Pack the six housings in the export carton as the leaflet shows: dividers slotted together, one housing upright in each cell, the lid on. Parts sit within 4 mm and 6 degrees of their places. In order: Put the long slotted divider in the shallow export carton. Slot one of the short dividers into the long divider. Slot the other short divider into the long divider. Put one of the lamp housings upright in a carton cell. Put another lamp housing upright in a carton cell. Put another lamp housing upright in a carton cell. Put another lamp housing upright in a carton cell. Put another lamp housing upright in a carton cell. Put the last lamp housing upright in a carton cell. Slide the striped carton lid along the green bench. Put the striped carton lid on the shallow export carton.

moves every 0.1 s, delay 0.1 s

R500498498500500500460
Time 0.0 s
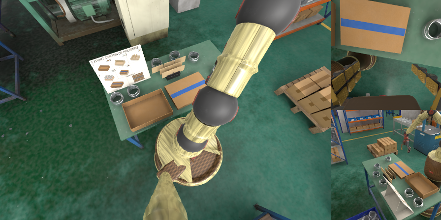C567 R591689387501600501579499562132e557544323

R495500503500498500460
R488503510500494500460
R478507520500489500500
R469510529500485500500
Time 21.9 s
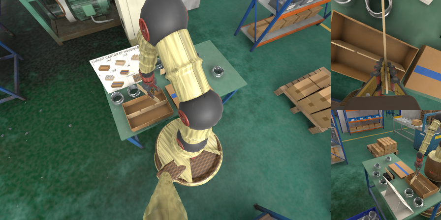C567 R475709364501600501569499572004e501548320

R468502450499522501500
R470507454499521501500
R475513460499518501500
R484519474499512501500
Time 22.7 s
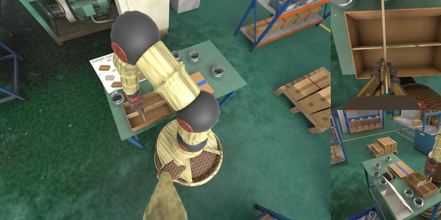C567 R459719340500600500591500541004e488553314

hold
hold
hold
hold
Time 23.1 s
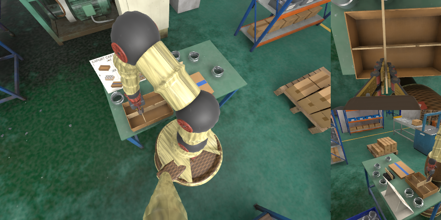C567 R459718340500600500591500541004e488553314

R502499501
R502499501
hold
hold
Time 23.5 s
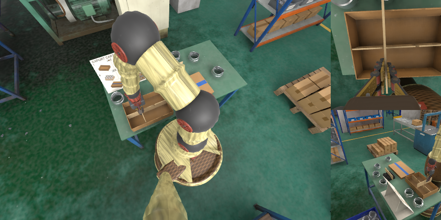C567 R459719340500600500591500541004e488553314

hold
R501500499503500501500
R499502497506500502500e495501496
R500504496506500503500
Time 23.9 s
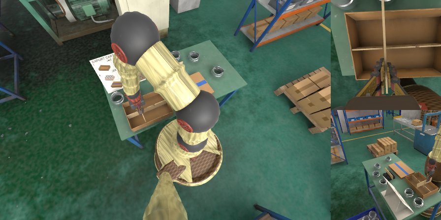C567 R459719339499600503591499541004e488553313

R500504497
R502504499
R502503499
R502501499
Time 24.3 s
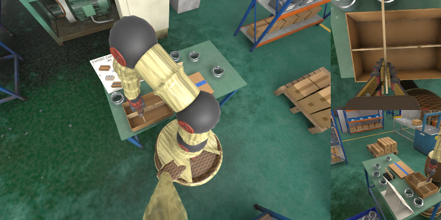C567 R458722339498600506591500541004e487554313

R502500498
R501500499499500500500
R501501500497500499500
R500502502496500499500
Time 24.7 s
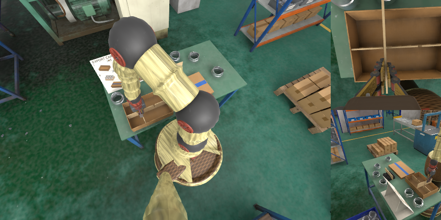C567 R458722339498600505591500541004e485555315

R500503503497500499500
R501503502498500499500
R502504500
R502504500
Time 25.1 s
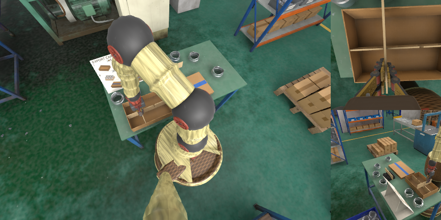C567 R458724339500600501591500541004e484557317

R501504500
R501504500
R501505500
R502508500
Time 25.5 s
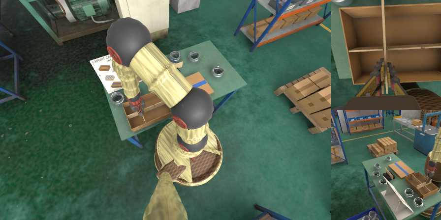C567 R458727339500600501591500541004e482558318

R502511500
R502513499
R501514499
R501516499
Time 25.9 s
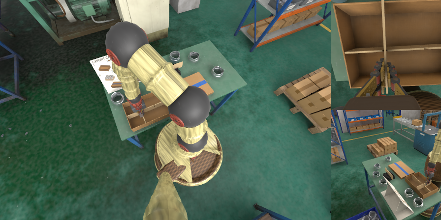C567 R458732339500600501591500541004e480563321

R502517500
R502514500
R501509501
R502504499
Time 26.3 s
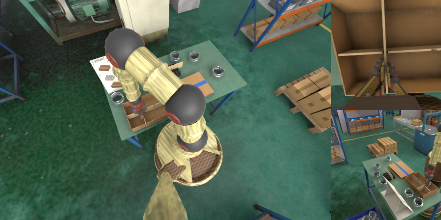C567 R458739339500600501591500541004e477568323

hold
hold
hold
hold
R501499500500500500516
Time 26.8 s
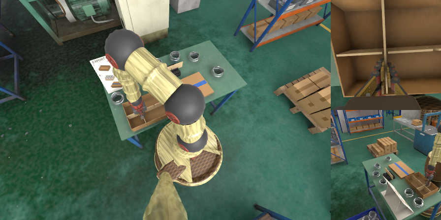C567 R458739339500600501591500541004e476568323

hold
hold
hold
hold
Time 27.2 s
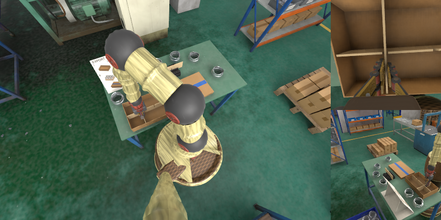C567 R458739339500600501591500541013e476569323

hold
hold
hold
R501492500
R501482500
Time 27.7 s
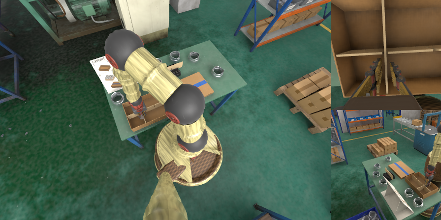C567 R458739339500600501591500541022e477568323

R503468503500499500500
R507456508500497500500
R512455521500492500500
R521466535500487500500
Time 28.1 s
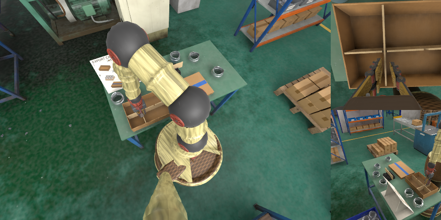C567 R460726341499600502590500544022e486556319

R528480547499483500500
R530488553499481500500
R531492554500480499500
R531494552501480499500
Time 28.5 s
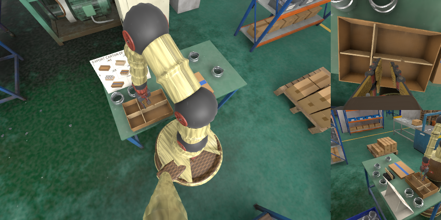C567 R470718359499600500577501563022e496554327

R531494551501480499500
R532494551501481499500
R532494552501481499500
R531495553501480500500
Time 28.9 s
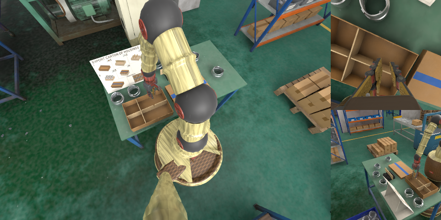C567 R482716380499600500558500581022e505556336

R531496553500480500500
R531497553501480499500
R532498552501480499500
R531499552501480499500
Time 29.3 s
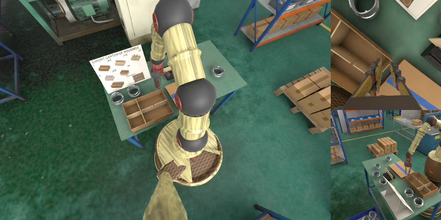C567 R493715400499600500534500594022e512560345

R531500551501481499500
R530501551501481499500
R530501551501480500500
R530501551501480500500
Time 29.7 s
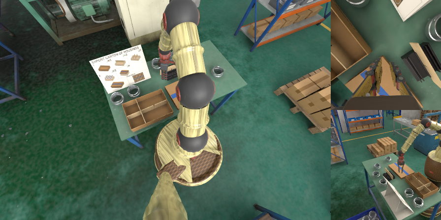C567 R506715421499600499507501600022e519568355

R530501550501480500500
R530501551501481499500
R530501550501481499500
R529501548501481500500
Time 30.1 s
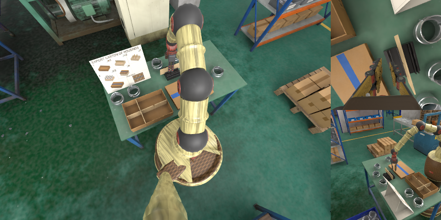C567 R518716441500600499480501598022e525579365

R525501542501483500500
R519500532502488500500
R511499518502493500500
R504498506
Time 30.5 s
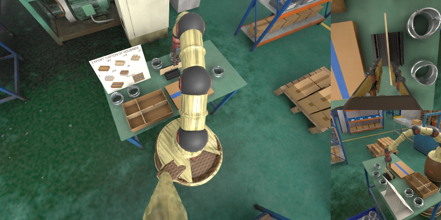C567 R527717457500600499460501592022e529588371

R500497500501499499500
hold
hold
hold
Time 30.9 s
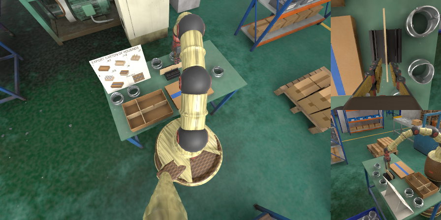C567 R527717458500600500459500591022e529588372

hold
R500498498
R500497497
R499497497
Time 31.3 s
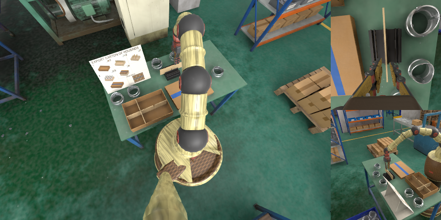C567 R527717458500600500459500591022e529588371

hold
hold
hold
R501505499
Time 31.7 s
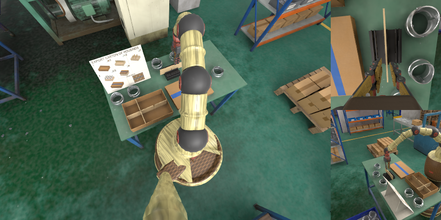C567 R527717458500600500459500591022e529588371

R501511500
R501516500500499500500
R500515500
R500515499
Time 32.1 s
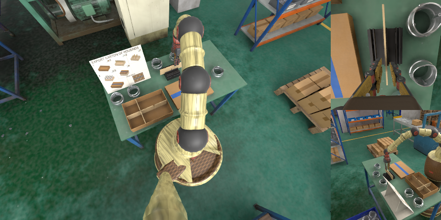C567 R528723458500600500458500591022e529592373

R500515498
R500513498
R500512498
R500507498
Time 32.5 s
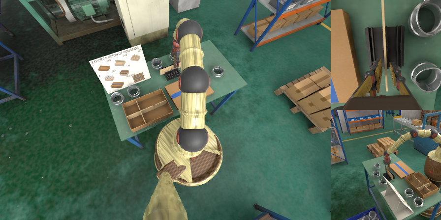C567 R528729458500600500458500591022e529596375

hold
hold
hold
hold
hold
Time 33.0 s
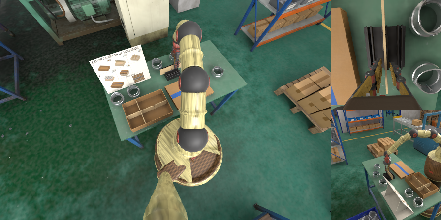C567 R528730458500600500458500591022e529597375

R500498499500500500478
hold
hold
hold
hold
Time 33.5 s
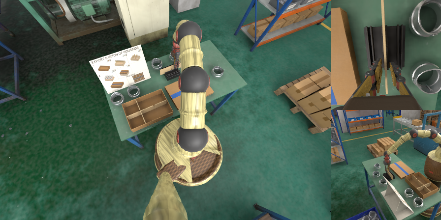C567 R528730459500600500458500591018e529597375

R499498498
hold
hold
hold
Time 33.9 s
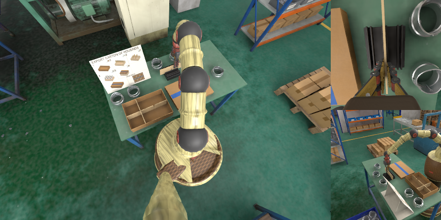C567 R527730458500600500458500591004e529597375

hold
R500496498
R500487498
R500475498
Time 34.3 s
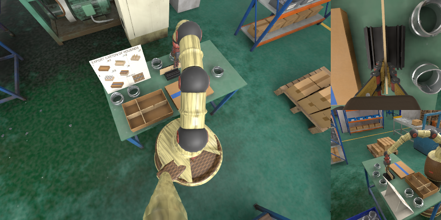C567 R527730458500600500458500591004e529596374

R500458497500501500500
R498451492500503500500
R491458477500510500500
R483476458499517500500
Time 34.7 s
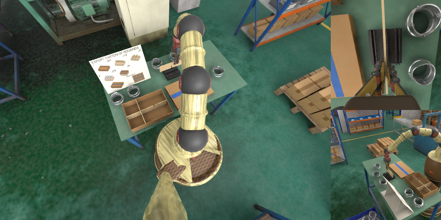C567 R527714457500600501461499592004e529583368

R478491445499521500500
R477495444500522500500
R478497443499523500500
R479497444499523500500
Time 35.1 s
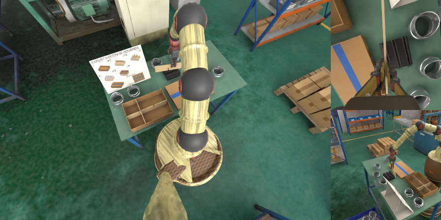C567 R519711437500600501489499599004e524569357

R479498444499523500500
R479498444499523500500
R478497443499523500500
R478497444499523500500
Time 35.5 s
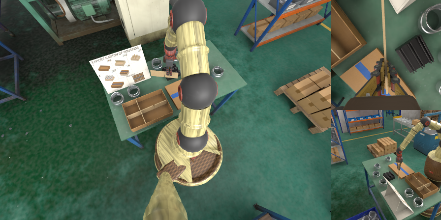C567 R510711415501600501521499598004e520560347

R478498444499523501500
R479498444499523501500
R479497444500523500500
R478498443499523500500
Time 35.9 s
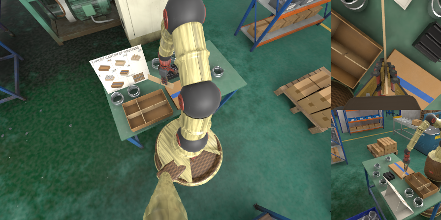C567 R501711393500600501551499586004e515553336

R478498443499523500500
R479498444499523500500
R479498445500522500500
R479501446499522501500
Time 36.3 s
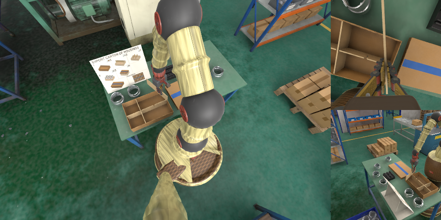C567 R493710372501600501575499566004e510548325

R481507450499520501500
R484513457499518501500
R490518472499512501500
R495519486499506501500
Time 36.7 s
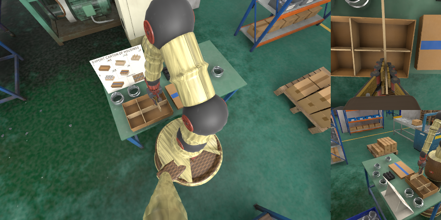C567 R485714354501600501590499544004e504549320

R500514496
Re492502510
hold
hold
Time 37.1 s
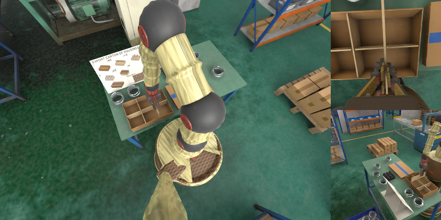C567 R485719351500600500591500541004e502551323

hold
hold
hold
R501499501
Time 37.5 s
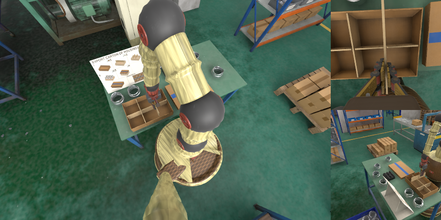C567 R484719351500600500591500541004e502551323

R501499501
hold
hold
hold
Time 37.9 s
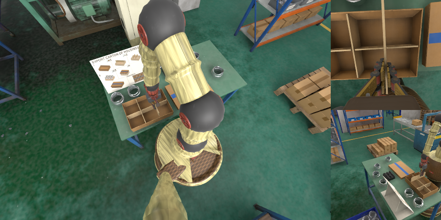C567 R484719352500600500591500541004e502551323

R502501499503500501500
R503504499505500502500
R503506498505500502500
R502505498503500502500
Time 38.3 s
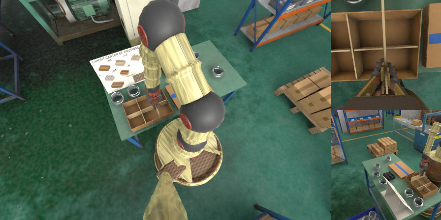C567 R485721351498600505591500541004e502552323

R502504498
R502502498
R502501499
R501500498
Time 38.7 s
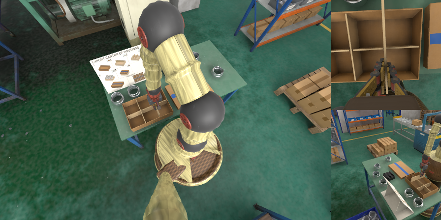C567 R485722351497600506591500541004e502553324

R501501499498500499500
R500501500497500499500
R500502502497500498500
R500503503497500499500
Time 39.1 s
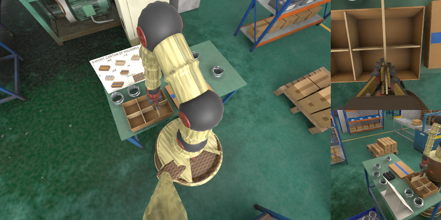C567 R485723351499600502591500541004e501554326

R500504502498500499500
R501504500
R501504499
R501504499
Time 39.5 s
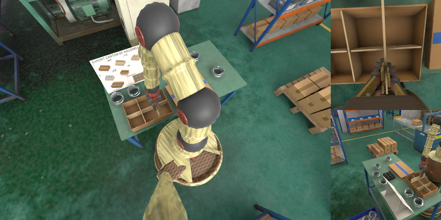C567 R485726351500600501591500541004e500556328

R501504499
R501505500
R501508500
R502511499
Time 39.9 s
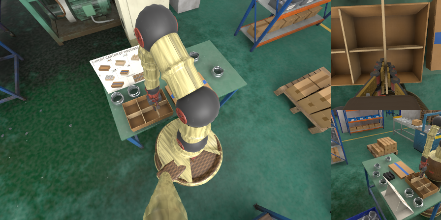C567 R485728352500600501591500541004e498558330

R502513499
R501514499
R501516499
R501517500
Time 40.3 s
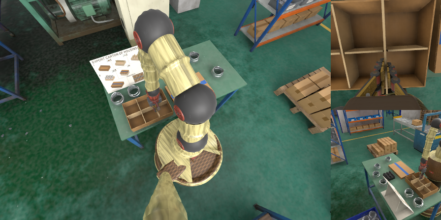C567 R485735351500600501591500541004e496563334

R502515499
R501510500
R501504499
hold
